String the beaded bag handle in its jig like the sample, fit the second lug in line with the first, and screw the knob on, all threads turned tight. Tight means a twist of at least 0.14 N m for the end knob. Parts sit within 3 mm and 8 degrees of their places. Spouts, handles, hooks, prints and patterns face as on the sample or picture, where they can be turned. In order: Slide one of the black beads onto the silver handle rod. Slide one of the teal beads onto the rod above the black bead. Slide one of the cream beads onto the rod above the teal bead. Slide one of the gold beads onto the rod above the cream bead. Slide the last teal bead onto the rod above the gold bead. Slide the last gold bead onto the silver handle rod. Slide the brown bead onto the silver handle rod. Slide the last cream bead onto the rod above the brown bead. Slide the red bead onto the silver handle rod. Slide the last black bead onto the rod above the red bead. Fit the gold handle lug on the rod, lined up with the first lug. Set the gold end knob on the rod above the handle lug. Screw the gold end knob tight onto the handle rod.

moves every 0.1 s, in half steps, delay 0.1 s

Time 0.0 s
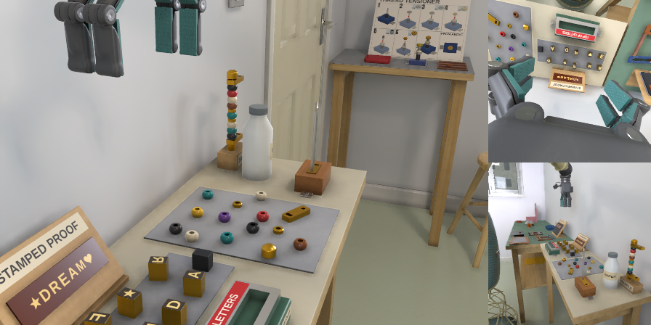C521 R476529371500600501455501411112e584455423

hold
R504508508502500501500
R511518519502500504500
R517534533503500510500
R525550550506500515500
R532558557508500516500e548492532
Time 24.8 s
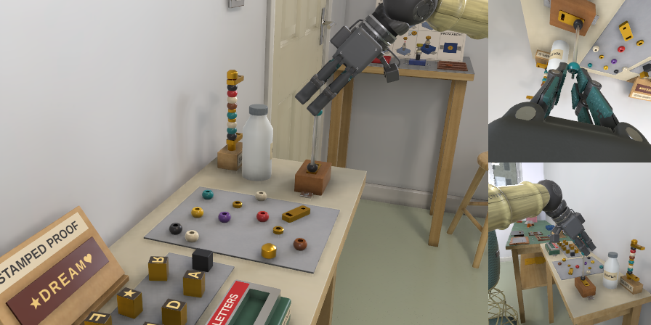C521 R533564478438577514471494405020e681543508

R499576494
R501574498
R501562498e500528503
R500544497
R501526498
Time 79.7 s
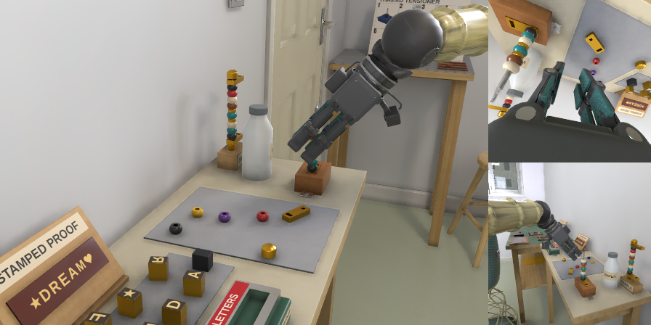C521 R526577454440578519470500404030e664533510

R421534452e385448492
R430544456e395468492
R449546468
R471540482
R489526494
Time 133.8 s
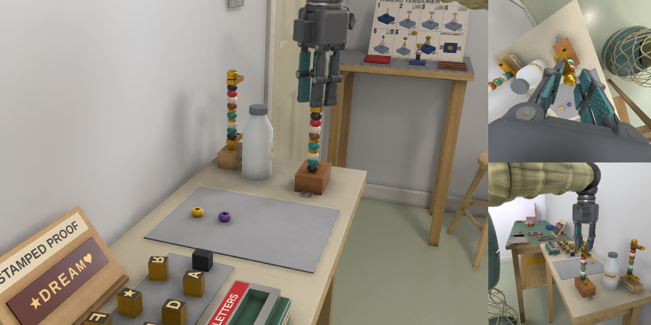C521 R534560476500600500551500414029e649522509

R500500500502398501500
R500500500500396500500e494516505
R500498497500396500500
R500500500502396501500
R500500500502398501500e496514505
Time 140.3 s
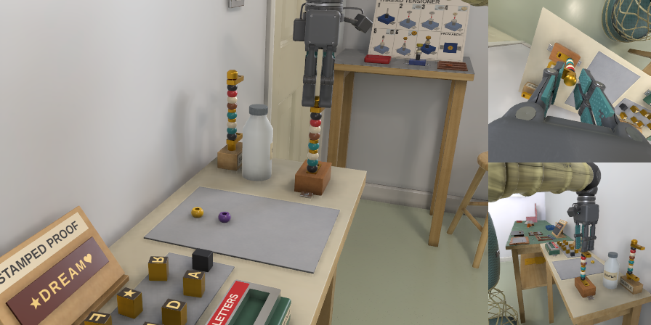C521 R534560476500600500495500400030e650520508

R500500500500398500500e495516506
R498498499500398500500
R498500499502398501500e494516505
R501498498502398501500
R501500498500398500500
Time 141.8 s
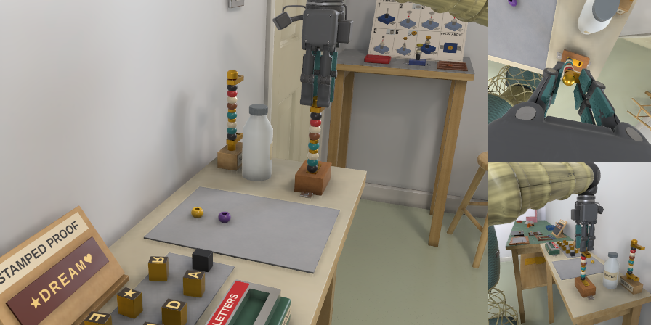C521 R534560476500600500527500596030e647531512

R498500499500490500500
R500498497500522500500
R501498498500558500500e500502500
R501498498500588500500
R498500499498600499500
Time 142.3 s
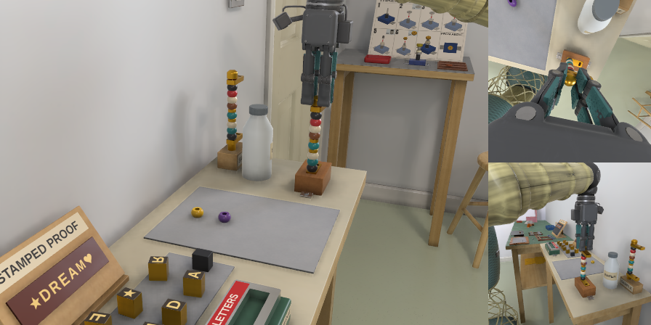C521 R534560476500600500535500594018e647531512

R498498499498604499500
R500498497500606500500e502490497
R501498498500606500500
R500498500500604500500
R498498499500602500500e501488496
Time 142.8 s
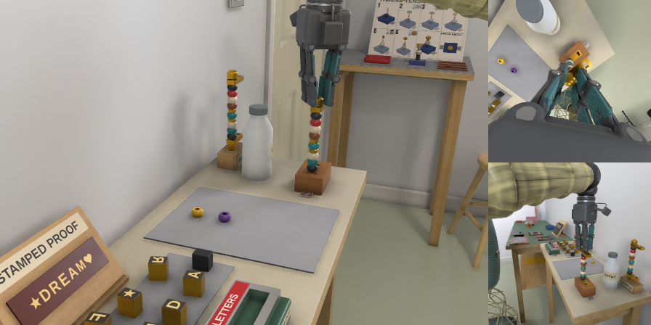C521 R534560476500600500599500513018e648528511

R500498497500602500500
R498500499500604500500
R498498499500604500500e502490497
R500498497500604500500
R500500500500606500500
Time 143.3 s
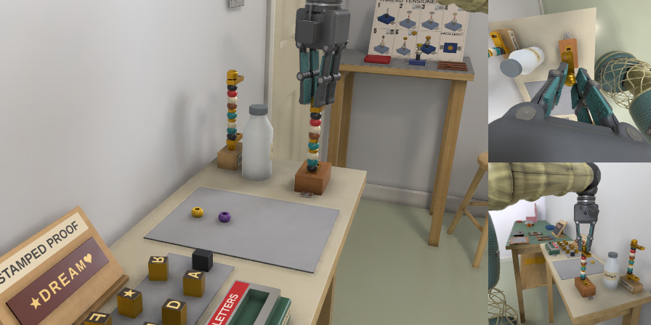C521 R534560476500600500566500425018e649524509

R501498498500604500500e504488495
R500498497500604500500
R498498499498604499500
R500498500498604499500e504488495
R500498497500604500500
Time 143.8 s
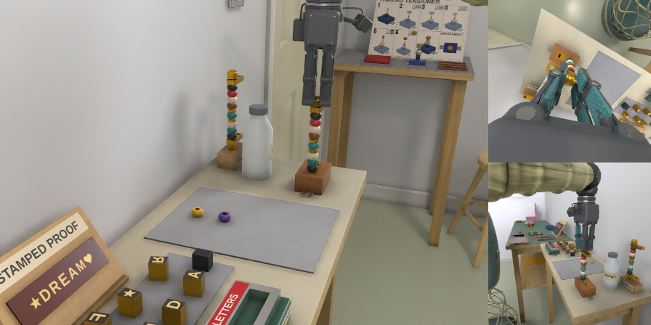C521 R534560476500600500472500404018e650520508

R500500497500604500500
R500498497498602499500e505484494
R500498497498604499500
R500500500498604499500e503484492
R500498500500604500500
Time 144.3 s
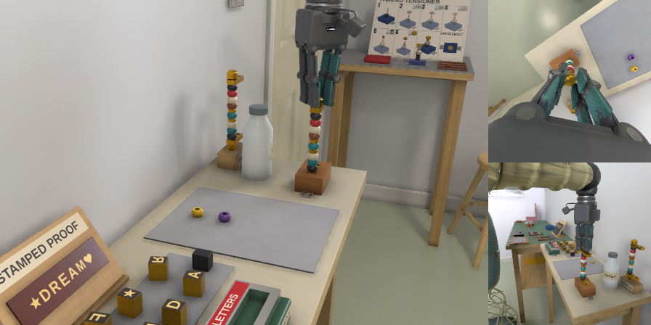C521 R534560476500600500404500471018e651515506

R500498497500604500500e503482492
R500498497498604499500
R498498499498596499500e502480491
R500498497498584499500
R501498498500566500500
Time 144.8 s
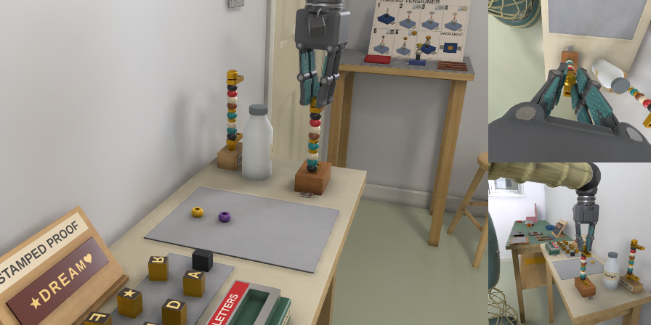C521 R534560476500600500420500561018e652510504

R501498498500544500500e501494496
R500498500500526500500
hold
hold
R500498497501502498524
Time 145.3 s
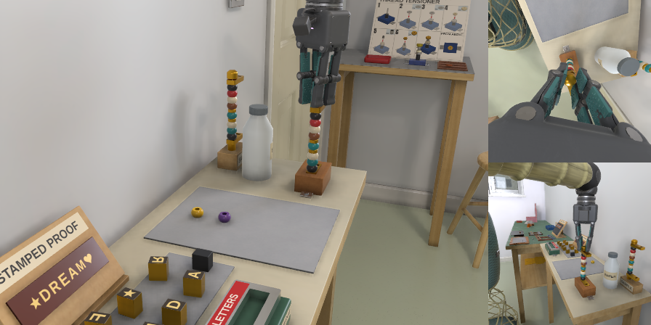C521 R534560476500600500441500581018e653508502

hold
hold
hold
hold
R501488498
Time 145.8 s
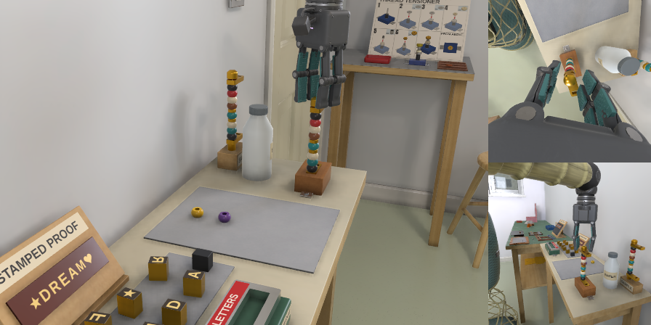C521 R534560476500600500442500581043e652508502

R501470496
R506448489
R513428477e509480489
R522424464
R531434453
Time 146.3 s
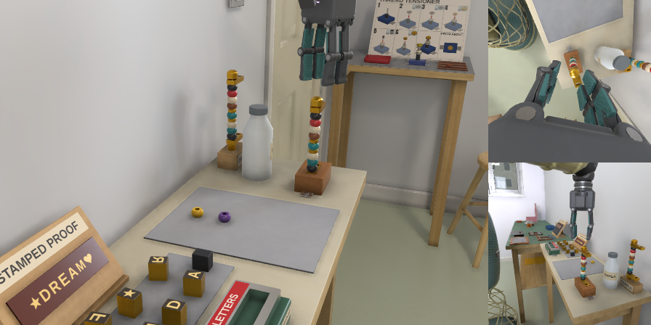C521 R536550474500600500442500581043e653504500

R530452455
R522470464
R511486479
hold
R500498497
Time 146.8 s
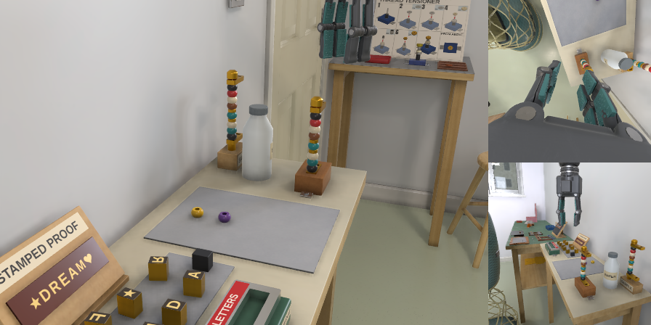C521 R543538464500600500442500581043e657499497

hold
hold
hold
R500500500
hold
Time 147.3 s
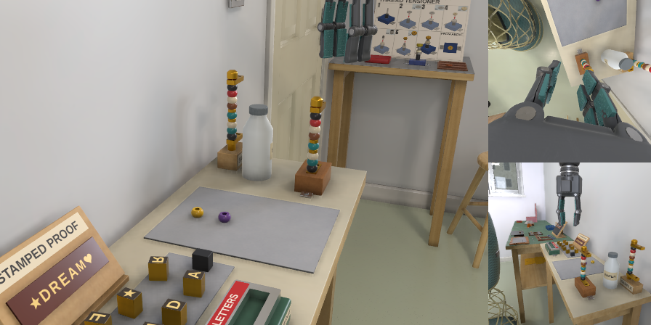C521 R543538464500600500442500581043e657499497

hold
hold
hold
hold
hold
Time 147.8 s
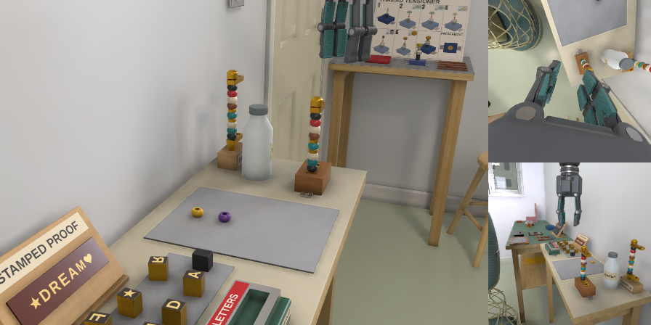C521 R543538464500600500442500581043e657499497

done
